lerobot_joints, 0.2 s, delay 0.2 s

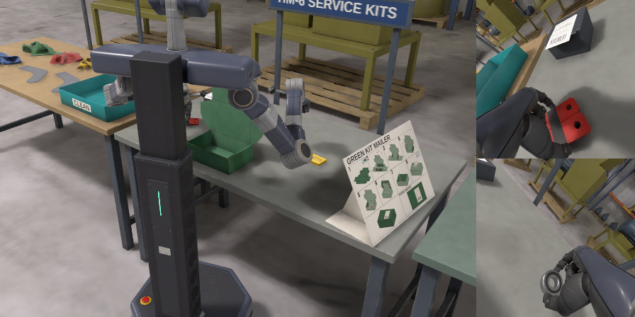R joints 71 41 -65 108 34 -78 12, 506 -310 141, 9 0 -100, 100 0 9, 25, tips 15 19 124, 15 74 125, 6 45 63, -10 43 56, -22 42 51. L joints 47 60 -93 80 27 -64 67, 591 250 20, 0 0 -100, -94 -35 0, 46, tips 15 -6 124, 15 -88 125, 6 -45 62, -10 -43 56, -22 -41 51. Torso joints 588. Base. Camera -1293 -681 965, 82 29 -49, 33 -94 0
{"right_j1.pos": 70.6, "right_j2.pos": 41.0, "right_j3.pos": -65.3, "right_j4.pos": 108.2, "right_j5.pos": 34.3, "right_j6.pos": -78.3, "right_j7.pos": 11.7, "right_grip.pos": 26, "right_thumb_x.pos": 15.2, "right_thumb_y.pos": 19.4, "right_thumb_z.pos": 124.3, "right_index_x.pos": 15.3, "right_index_y.pos": 74.1, "right_index_z.pos": 125.2, "right_middle_x.pos": 6.1, "right_middle_y.pos": 44.9, "right_middle_z.pos": 62.6, "right_ring_x.pos": -10.0, "right_ring_y.pos": 42.6, "right_ring_z.pos": 55.9, "right_little_x.pos": -21.9, "right_little_y.pos": 41.5, "right_little_z.pos": 50.8, "left_j1.pos": 46.6, "left_j2.pos": 60.0, "left_j3.pos": -92.9, "left_j4.pos": 79.8, "left_j5.pos": 26.9, "left_j6.pos": -64.3, "left_j7.pos": 66.7, "left_grip.pos": 47, "left_thumb_x.pos": 14.8, "left_thumb_y.pos": -5.8, "left_thumb_z.pos": 124.4, "left_index_x.pos": 14.7, "left_index_y.pos": -87.8, "left_index_z.pos": 125.4, "left_middle_x.pos": 6.3, "left_middle_y.pos": -44.9, "left_middle_z.pos": 62.3, "left_ring_x.pos": -10.1, "left_ring_y.pos": -42.8, "left_ring_z.pos": 55.6, "left_little_x.pos": -21.8, "left_little_y.pos": -41.4, "left_little_z.pos": 50.9, "t1.pos": 588.2, "forward.pos": 0.0, "left.pos": 0.0, "turn_left.pos": 0.0}

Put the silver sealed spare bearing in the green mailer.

{"right_j1.pos": 70.7, "right_j2.pos": 41.0, "right_j3.pos": -65.3, "right_j4.pos": 108.2, "right_j5.pos": 34.4, "right_j6.pos": -78.5, "right_j7.pos": 11.6, "right_grip.pos": 11, "right_thumb_x.pos": 16.4, "right_thumb_y.pos": 37.4, "right_thumb_z.pos": 120.5, "right_index_x.pos": 17.2, "right_index_y.pos": 56.3, "right_index_z.pos": 121.3, "right_middle_x.pos": 6.2, "right_middle_y.pos": 44.9, "right_middle_z.pos": 62.6, "right_ring_x.pos": -10.1, "right_ring_y.pos": 42.8, "right_ring_z.pos": 55.8, "right_little_x.pos": -21.5, "right_little_y.pos": 41.5, "right_little_z.pos": 50.7, "left_j1.pos": 46.9, "left_j2.pos": 62.0, "left_j3.pos": -91.2, "left_j4.pos": 82.4, "left_j5.pos": 29.0, "left_j6.pos": -67.3, "left_j7.pos": 65.8, "left_grip.pos": 32, "left_thumb_x.pos": 16.5, "left_thumb_y.pos": -29.9, "left_thumb_z.pos": 122.2, "left_index_x.pos": 16.4, "left_index_y.pos": -65.0, "left_index_z.pos": 123.5, "left_middle_x.pos": 6.3, "left_middle_y.pos": -44.9, "left_middle_z.pos": 62.2, "left_ring_x.pos": -10.6, "left_ring_y.pos": -42.4, "left_ring_z.pos": 55.9, "left_little_x.pos": -21.4, "left_little_y.pos": -41.3, "left_little_z.pos": 50.9, "t1.pos": 588.9, "forward.pos": 0.0, "left.pos": 0.0, "turn_left.pos": 0.0}
